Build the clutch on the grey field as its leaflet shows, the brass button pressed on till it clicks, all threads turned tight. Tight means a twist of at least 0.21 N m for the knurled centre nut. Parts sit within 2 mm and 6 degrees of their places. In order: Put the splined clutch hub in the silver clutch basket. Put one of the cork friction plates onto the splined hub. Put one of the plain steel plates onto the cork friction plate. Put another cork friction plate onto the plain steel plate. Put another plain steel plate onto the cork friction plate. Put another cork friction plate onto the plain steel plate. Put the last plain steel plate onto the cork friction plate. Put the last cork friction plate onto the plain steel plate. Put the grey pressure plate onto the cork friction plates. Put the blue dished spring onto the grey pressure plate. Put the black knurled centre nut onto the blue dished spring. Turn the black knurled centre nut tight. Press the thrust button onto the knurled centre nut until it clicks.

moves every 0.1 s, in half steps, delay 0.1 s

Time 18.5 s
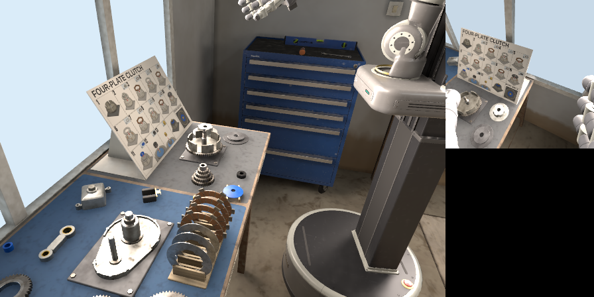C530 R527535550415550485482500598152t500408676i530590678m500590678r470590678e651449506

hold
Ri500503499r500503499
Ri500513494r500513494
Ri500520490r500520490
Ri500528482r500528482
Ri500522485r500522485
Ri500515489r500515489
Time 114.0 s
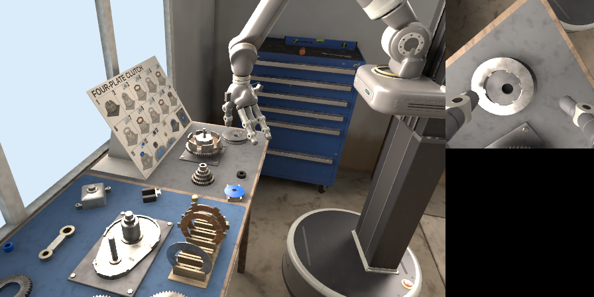C530 R519629506502600501561499421109t500433676i530625657m500565678r470623659e576481519

R493500516502482498500
R493498516500484500500
R493498518500486498500
R495498512500488498500
R496498506500492500500
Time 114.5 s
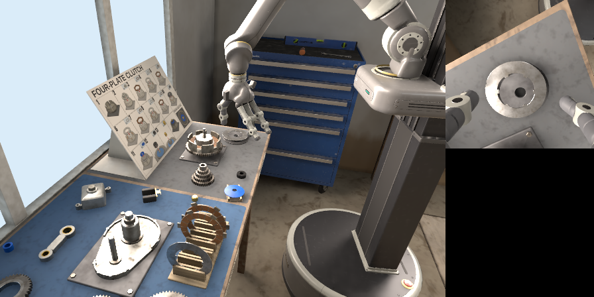C530 R517629511504600502574498432109t500433676i530625657m500565678r470623659e575483523

hold
R500500502
hold
hold
R500512500
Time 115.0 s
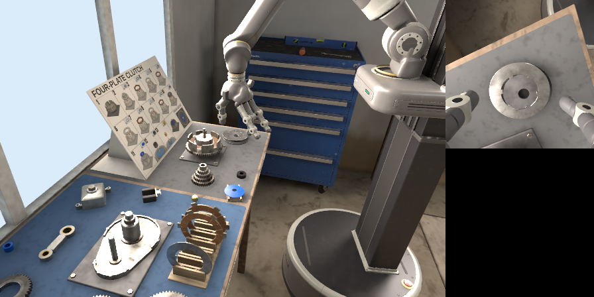C530 R516629512504600502575498434109t500433676i530625657m500565678r470623659e575483524

R502524500
R500526500500498500500
R500520500
R502516500
R500514500
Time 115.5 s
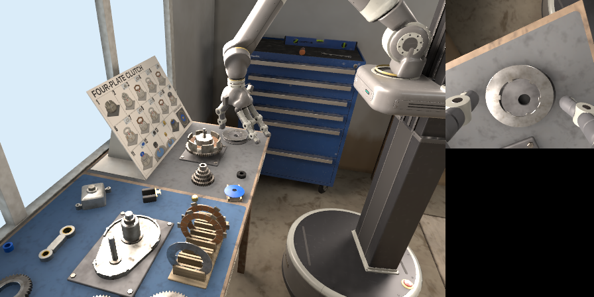C530 R517635512504600502576498435109t500433676i530625657m500565678r470623659e572487524

R500510500
R500508500
hold
R500502500
R500502500t500507500m500495500r500502498
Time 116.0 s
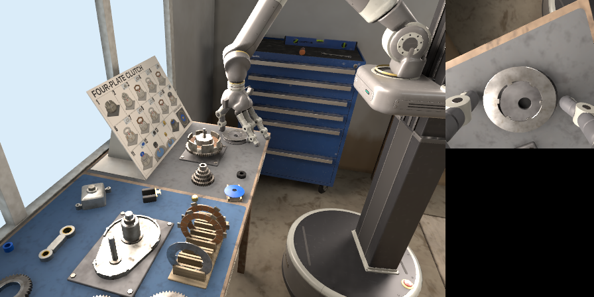C530 R516637512504600502576498435109t500433676i530625657m500565678r470623659e571488524

Rm500488500
Rt500511500
Rt500503500i500498501m500497501r500502498
Rt500504500i500493506m500495500r500498501
Ri500493506r500495504
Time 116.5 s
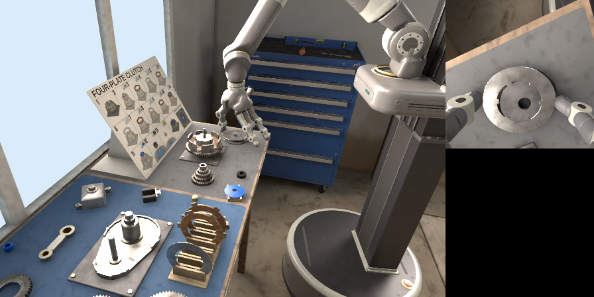C530 R516637512504600502576498435096t500439676i530622659m500558678r470620661e571488524

Rt500505500i500492506m500492500r500494505
Rt500506500i500492506m500492500r500496503
Ri500492506
Rt500506500i500492505m500492500r500498501
Ri500492505r500497502
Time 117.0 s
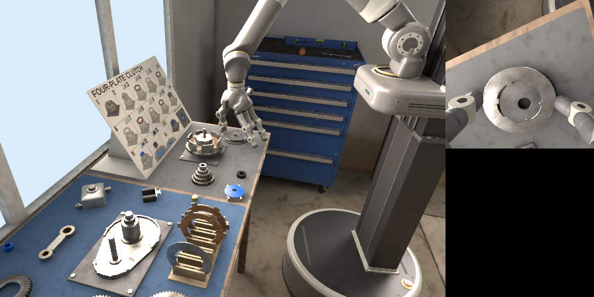C530 R516637512504600502576498435094t500440676i530612667m500557678r470612667e571488524

R500496500i500492505r500496502
R500474500502502500500i500493504r500495503
R498450498500506500500
R494438494500514500500i500496502r500495503
R491442489500520500500
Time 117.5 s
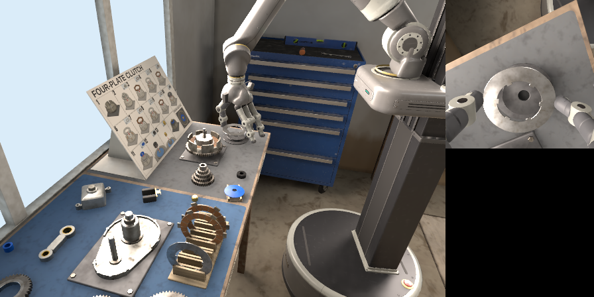C530 R516628511504600502572499430094t500440676i530601673m500557678r470606671e575483523

R483450481500526500500
R478456474498534500500
R474462470498536500500r500498501
R470468468500536500500
R466476464500534500500
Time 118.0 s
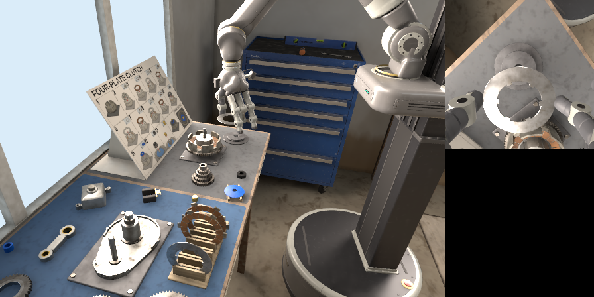C530 R510616504504600500547498412094t500440676i530600674m500557678r470602673e577479518

R465480462500534500500
R465484460500536500500r500498501
R463488457500536500500
R463492457500534500500
R463496457500534500500e482518463
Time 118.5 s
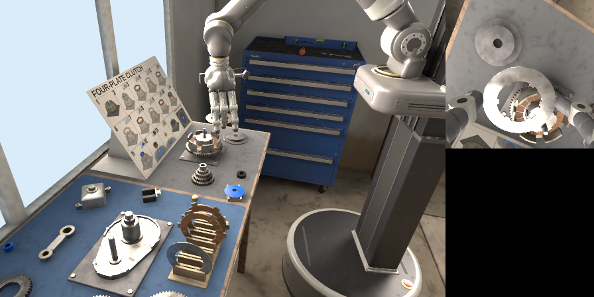C530 R499612493505600499515498401094t500440676i530600674m500557678r470601674e573483510

R463498459500536502500
R465502458500534502500
R468510464500532502500
R474518472500528502500
R481526479498520500500
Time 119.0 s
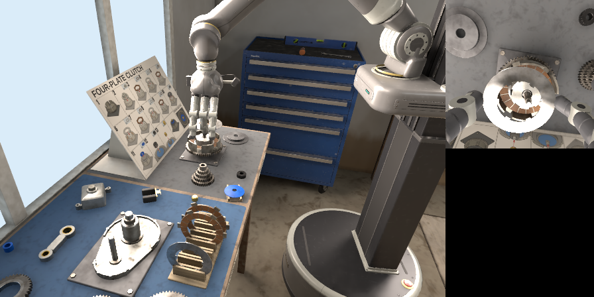C530 R490614482503600498483498402094t500440676i530600674m500557678r470600674e568490501

R489530487498512500500
R496528496500504502500
R500520500
R502510500
hold
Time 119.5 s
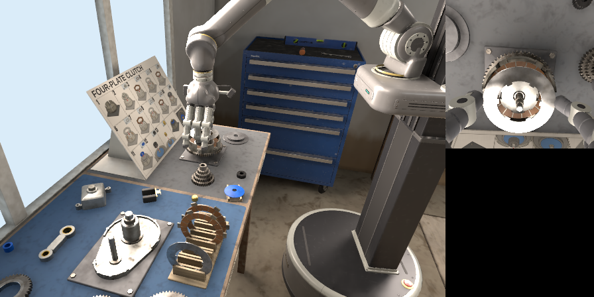C530 R489621481503600497477498403094t500440676i530600674m500557678r470600674e565494500

hold
R500504502
R500508502t500505500i500502499m500494500r500501499
R500508502500500498500t500504500i500504498r500503498
R500504500i500506497m500495500r500505497
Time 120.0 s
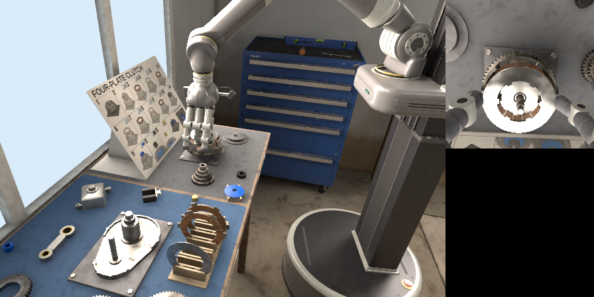C530 R489622481504600497478498403094t500440676i530601673m500557678r470601673e565495500

R500502500i500506497r500506497
Rt500503500i500505497r500506497
R500500500i500504497m500496500r500505497
Ri500504497r500503498
Rr500503498
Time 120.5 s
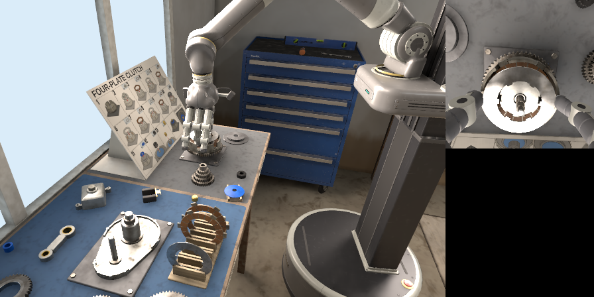C530 R489622481504600497478498403094t500440676i530609669m500557678r470609669e564495500

Ri500503498
Rt500502500m500497500
Rt500501500i500499500m500499500r500499500
Rt500499500m500501500r500499501
Rt500498500i500499501m500502500
Rt500496500m500503500
Rt500494500i500502499m500506500r500501499
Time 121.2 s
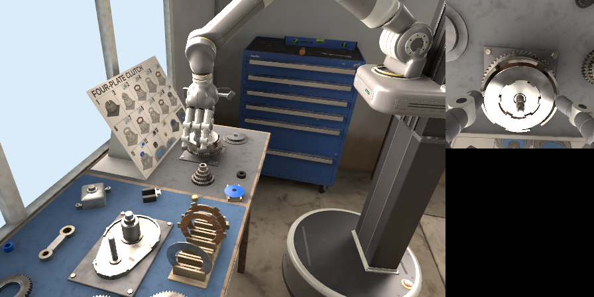C530 R489622481504600497478498403098t500438676i530610668m500559678r470610668e564495500

Ri500507495r500508494
Ri500511492r500511492
Ri500511492r500511491
Ri500508494r500507494
Rr500503497
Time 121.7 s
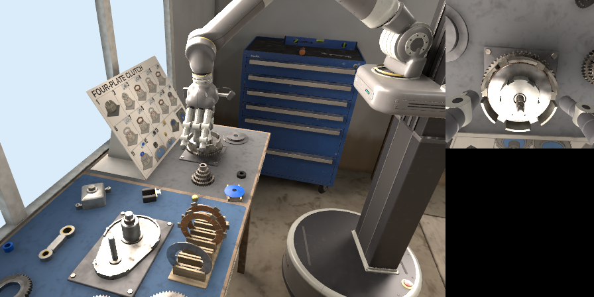C530 R489622481504600497478498403107t500434676i530623659m500564678r470620661e564495500

Ri500502498r500505496
hold
Rr500505496
Ri500503497r500502498
hold
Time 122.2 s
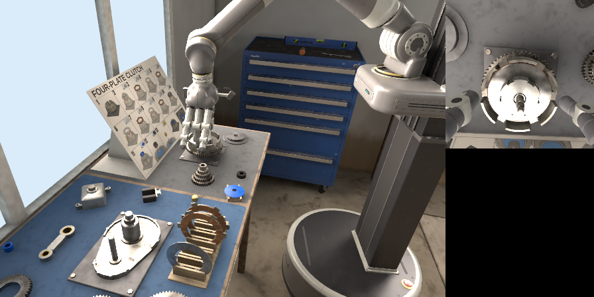C530 R489622481504600497478498403108t500433676i530622659m500564678r470624658e564495500

Rr500501499
R500496500
R500470500r500503497
R500442502
R502430502
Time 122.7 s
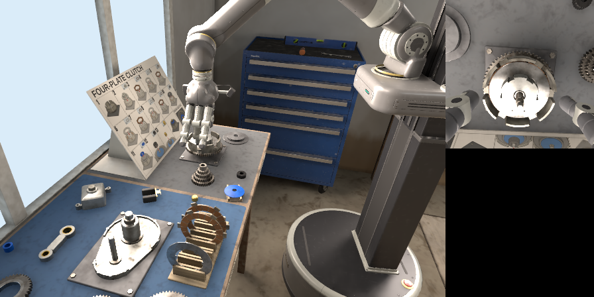C530 R489616481503600497478498403108t500433676i530622659m500564678r470623659e567492500

R502438502
R500456500
R498472500
R500486500
hold
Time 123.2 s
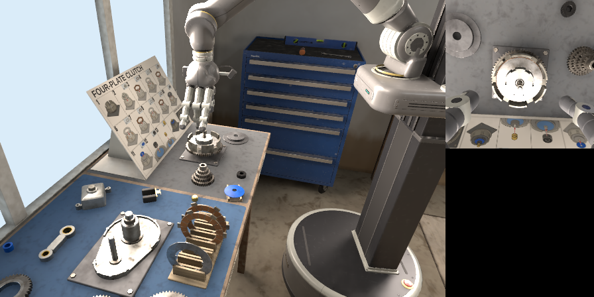C530 R489605481504600497478498403108t500433676i530622659m500564678r470622659e570487501

R500500500
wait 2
Rt500496501m500504501
Rt500489503m500513502
Rt500480502m500520501
Rt500482500m500521499
Rt500484498
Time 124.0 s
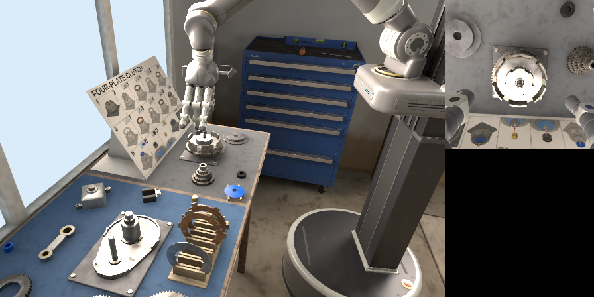C530 R489605481504600497478498403139t500419678i530622659m500581679r470622659e570487501

hold
hold
hold
R504500476507494513500t500504499i500502498m500495500r500502498
R507500452514486525500t500512500m500487501
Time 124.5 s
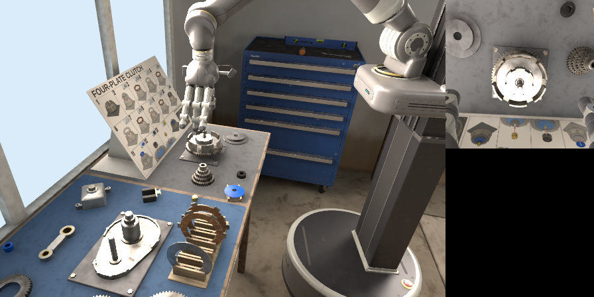C530 R489605481503600498478499402152t500407676i530622659m500591678r470622659e572485499

R510498439514482529500m500488500
R510498439512482529500t500510499m500489499r500503497
R508498442512482529500t500507499m500497499
R508498440510482529500t500503500
R510498439508480529500t500498501i500501499m500496501r500502498
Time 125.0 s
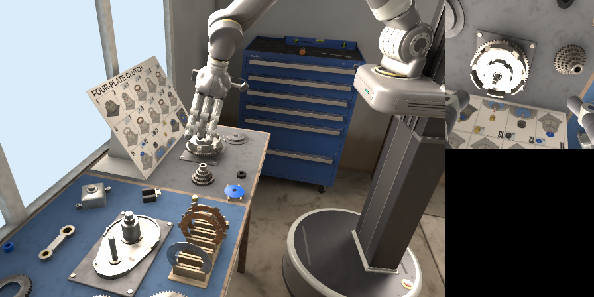C530 R490605465476597508494507400130t500422676i530621660m500575678r470621661e582477484

R508498440506478528500t500499500i500503497m500498500r500504496
R508498440504476528500m500497501r500504496
R508496438502474526500t500503500i500502498m500496501r500502498
R510498439500474524500t500501500i500504496m500499500r500505496
R510498441498474524500t500502500i500502498m500497500r500503497
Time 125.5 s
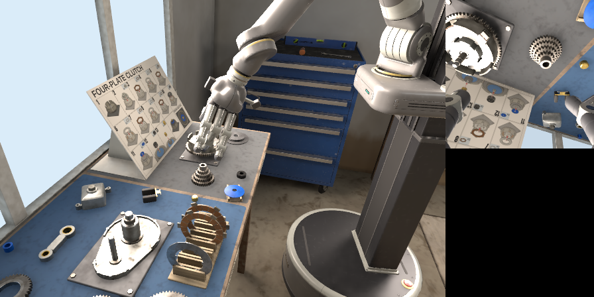C530 R492604448450587503514511402126t500422676i530620661m500571679r470619662e593475469

R508500440497472522500i500505495m500502499r500506495
R508498440497472522500i500503497
R506498440495470520500i500503497
R506498438493468518500m500502500e541530433
R504500444493470516500i500506494e525528452
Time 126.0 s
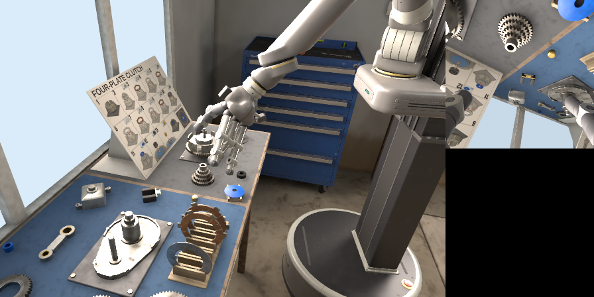C530 R494603430436575484538512408126t500424676i530618663m500572678r470623658e606480448

R504498446493468516500e514526465
R504500444491466511500e499522480
R504502444491468509500e487518491
R504504446489466507500e476514502
R504504448490466505500
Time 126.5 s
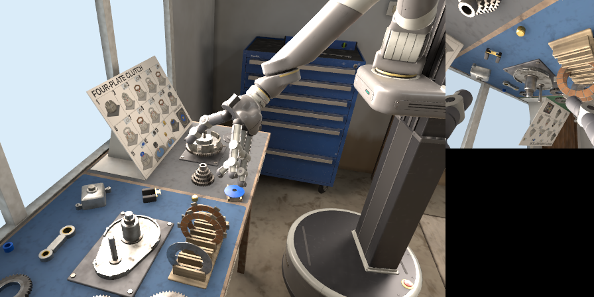C530 R495603415436567462560512421127t500424676i530619662m500574678r470624658e607485443

R502504448490466503500
R502504448490464501500
R501506450490464499500
R501508452492466497500
R499508452492466495500
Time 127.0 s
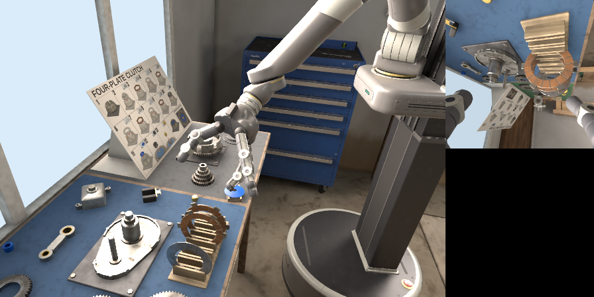C530 R496605399454560435584507447127t500424676i530619662m500574678r470624658e594491448

R499508454492464495500
R499508460492468493500
R500508464494472494500
R500506474496480496500
R501504484498488496500
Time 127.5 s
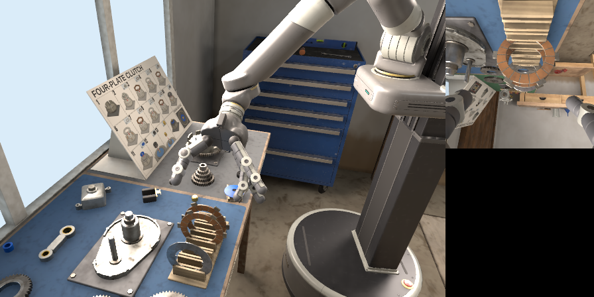C530 R497607387478558422596501473127t500424676i530619662m500574678r470624658e583500451

R500502494498494498500
hold
hold
hold
R498528498e495522488
